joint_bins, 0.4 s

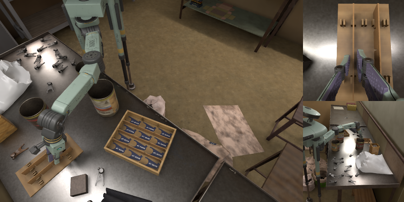R joints -20 99 91 39 74 75 25, 993 -70 45, 29 -28 -91, -69 -72 0, 15. Torso joints 609. Base. Camera 1240 362 840, -57 1 -82, 3 100 -1

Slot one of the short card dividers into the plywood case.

128 128 128 129 128 127 128 32 128 128 128 128
